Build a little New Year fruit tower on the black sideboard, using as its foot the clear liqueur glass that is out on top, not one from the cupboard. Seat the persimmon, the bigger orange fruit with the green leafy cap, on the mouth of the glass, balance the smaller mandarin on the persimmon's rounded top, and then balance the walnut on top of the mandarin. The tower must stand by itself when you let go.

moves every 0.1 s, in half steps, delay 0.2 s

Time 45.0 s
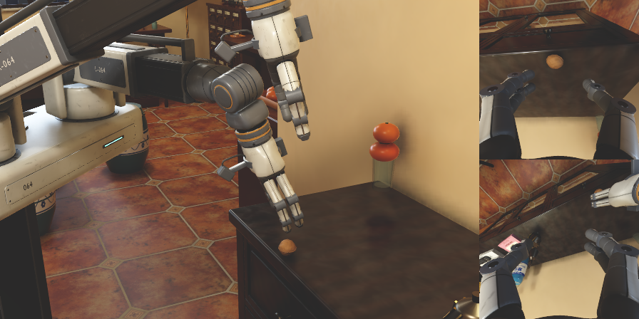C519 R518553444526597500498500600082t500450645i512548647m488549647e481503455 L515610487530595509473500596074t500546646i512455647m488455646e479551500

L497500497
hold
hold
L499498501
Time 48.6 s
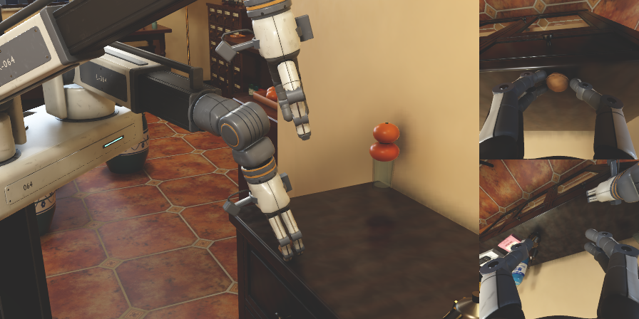C519 R519553444526597500498500600082t500450645i512548647m488549647e481503455 L518625487530595508473500596031t500524645i512474646m488477646e482564501

Lt500499500i500505500m500505500
Lt500499500i500501500m500501500
Lt500495498i500503499m500502499
Li500502499
Lt500494498i500503499m500503499
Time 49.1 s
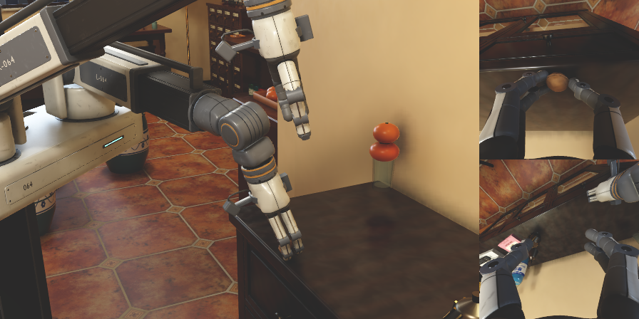C519 R519553444526597500498500600082t500450645i512548647m488549647e481503455 L518625487530595508473500596028t500522646i512476647m488479647e482563501

Lt500496499
hold
hold
L501486507
L505474511
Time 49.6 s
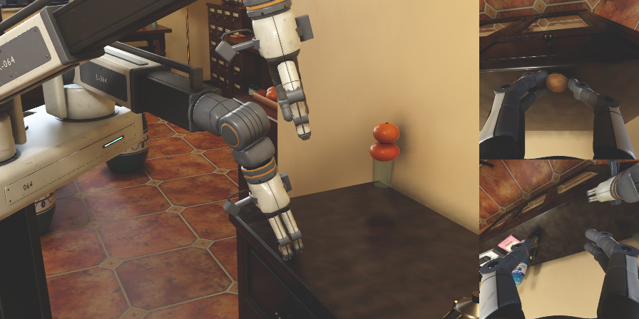C519 R519553444526597500498500600082t500450645i512548647m488549647e481503455 L518625487530595508473500596026t500521645i512476646m488479646e482564501

L516462526
L527456540
L538452557
L548450567
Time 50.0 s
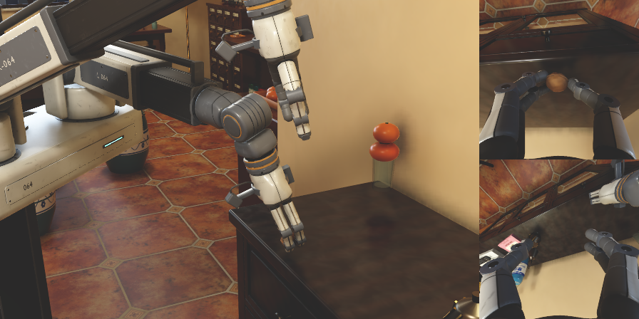C519 R519553444526597500498500600082t500450645i512548647m488549647e481503455 L521619491530595508473500596026t500521645i512476646m488479646e485558505

L554450576
L556448579
L558446578
L558446578
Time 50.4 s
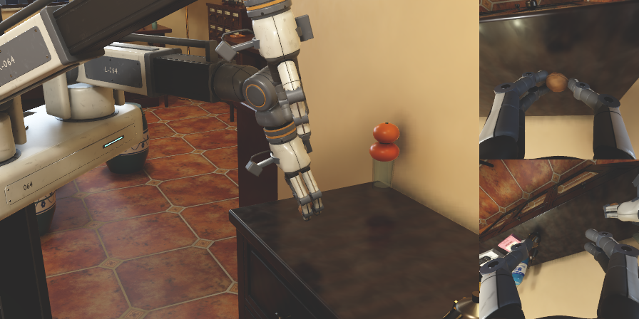C519 R519553444526597500498500600082t500450645i512548647m488549647e481503455 L531609506530595508473500596026t500521645i512476646m488479646e494550518

L558446578
L558446578
L556446576
L556444576
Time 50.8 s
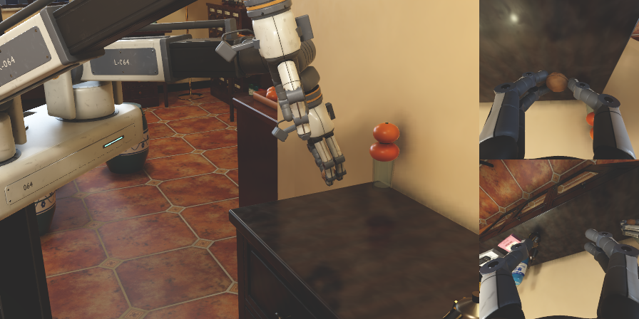C519 R519553444526597500498500600082t500450645i512548647m488549647e481503455 L544598522530595508473500596026t500521645i512476646m488479646e505541531

L558446578
L559448576
L561452578
L559456579
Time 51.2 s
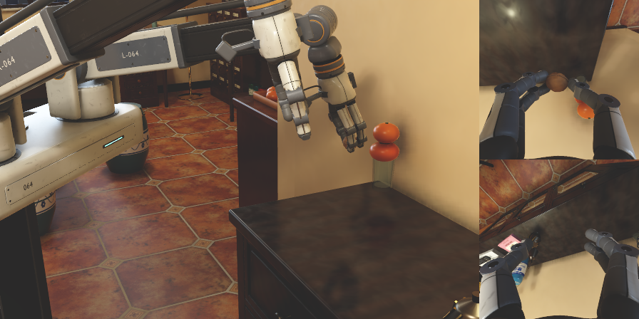C519 R519553444526597500498500600082t500450645i512548647m488549647e481503455 L557587538530595508473500596026t500521645i512476646m488479646e516531544

L558466578
L552474572
L538486555
L523494536
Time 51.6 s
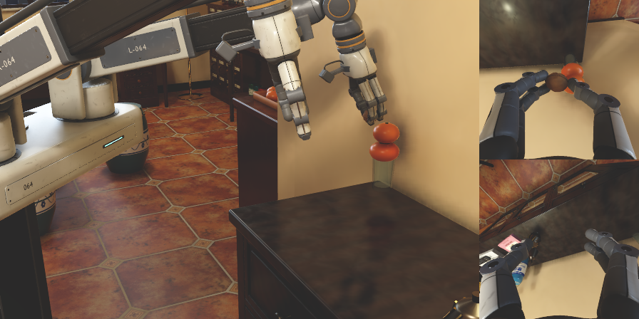C519 R519553444526597500498500600082t500450645i512548647m488549647e481503455 L570579555530595508473500596026t500521645i512476646m488479646e528525557

L512498519
L504498510
L501498504
L500496503
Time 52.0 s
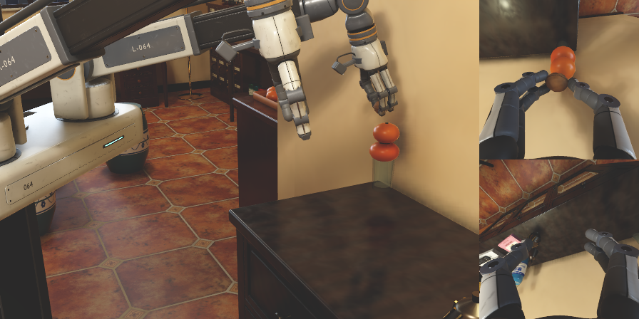C519 R519553444526597500498500600082t500450645i512548647m488549647e481503455 L575578562530595508473500596026t500521645i512476646m488479646e531525561

L499496501
hold
hold
hold
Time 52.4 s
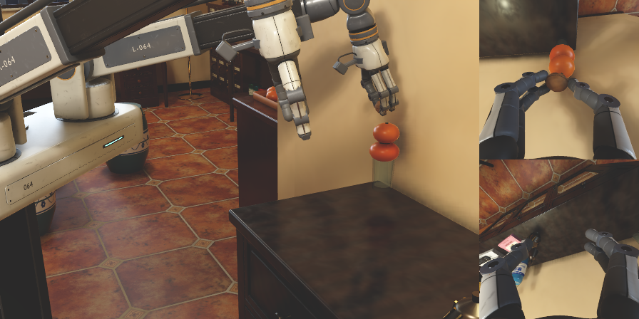C519 R519553444526597500498500600082t500450645i512548647m488549647e481503455 L575578562530595508473500596026t500521645i512476646m488479646e532525561

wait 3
L508502509
L517510517
L518518519
L511522512
L504518504
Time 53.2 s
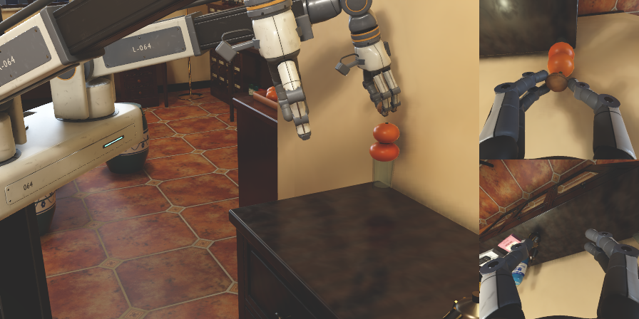C519 R519553444526597500498500600082t500450645i512548647m488549647e481503455 L578580564530595508473500596026t500521645i512476646m488479646e534527563

L499514501
L497508503
hold
L497500500
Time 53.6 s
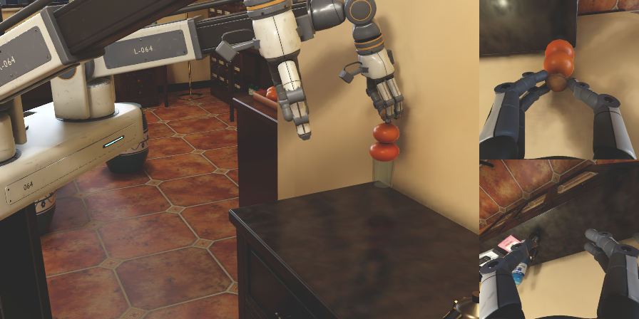C519 R519553444526597500498500600082t500450645i512548647m488549647e481503455 L579584565530595508473500596026t500521645i512476646m488479646e535530564

hold
hold
hold
Lt500499500i500502500m500501500
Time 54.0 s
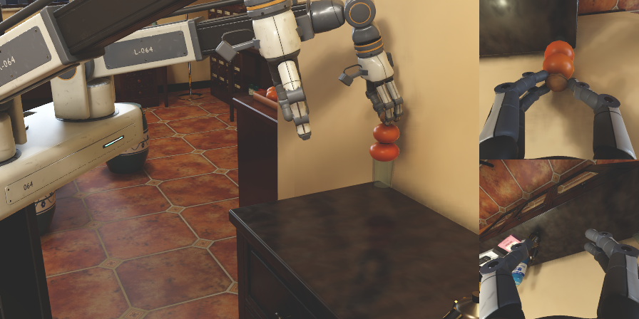C519 R519553444526597500498500600082t500450645i512548647m488549647e481503455 L579585565530595508473500596026t500521645i512476646m488479646e535531564

Lt500499500i500501500m500501500
Lt500501500i500498500m500498500
Lt500503500i500497500m500497500
Lt500504500i500496500m500496500
Lt500509500i500492500m500492500
Li500495500
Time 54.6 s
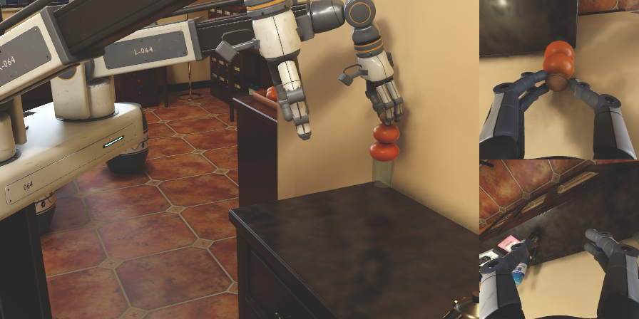C519 R519553444526597500498500600082t500450645i512548647m488549647e481503455 L579585565530595508473500596032t500524646i512473646m488476647e535531564

Li500498500
hold
Lt500501500m500499500
hold
hold
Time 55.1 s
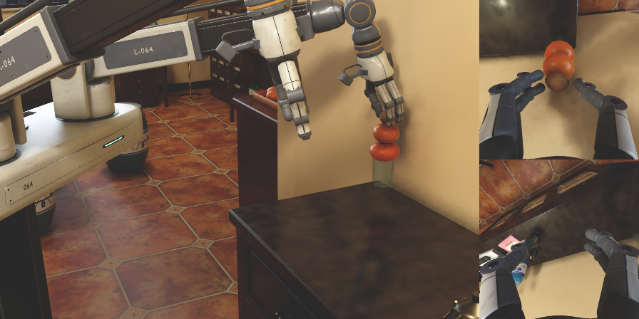C519 R519553444526597500498500600082t500450645i512548647m488549647e481503455 L579585565530595508473500596045t500532646i512469647m488470647e535531564

L496480501t500508500i500492500m500491500
L490462501t500515500i500486500m500485500
L474444502
L460432505
L450424509
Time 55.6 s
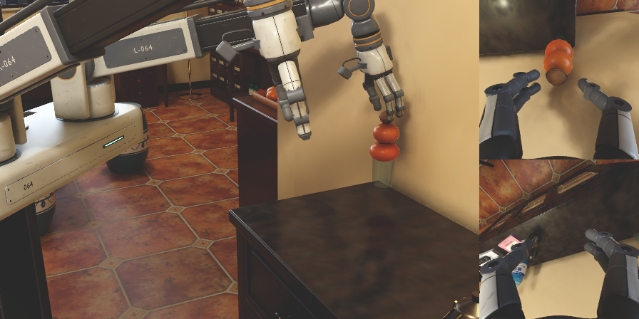C519 R519553444526597500498500600082t500450645i512548647m488549647e481503455 L577579565530595508473500596068t500543646i512458647m488458647e533525564

L447426509
L456438506
L469454505
L479470504
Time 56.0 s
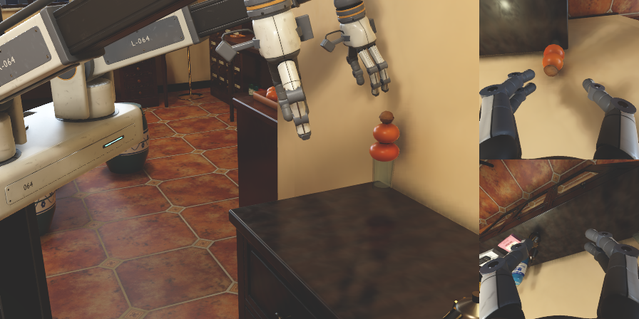C519 R519552444526597500498500600082t500450645i512548647m488549647e481503455 L567564567530595508473500596074t500546646i512455647m488455647e524513565

L486482503
L493492501
L496496501
hold
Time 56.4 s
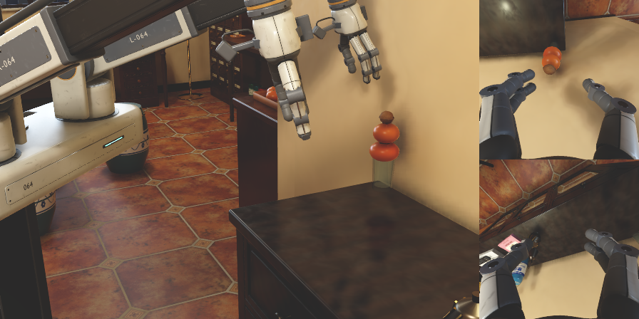C519 R519553444526597500498500600082t500450645i512548647m488549647e481503455 L564560567530595508473500596074t500546646i512455647m488455647e521510566

hold
hold
hold
hold
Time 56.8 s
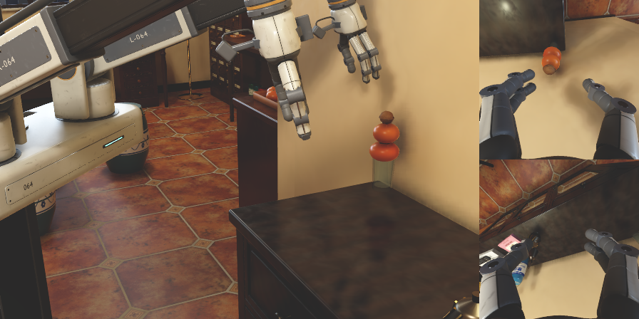C519 R519553444526597500498500600082t500450645i512548647m488549647e481503455 L564560567530595508473500596074t500546646i512455647m488455647e521510566

hold
hold
hold
hold
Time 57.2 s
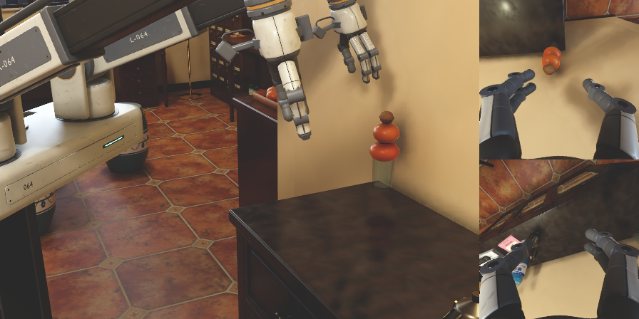C519 R519553444526597500498500600082t500450645i512548647m488549647e481503455 L564560567530595508473500596074t500546646i512455647m488455647e521510566

done
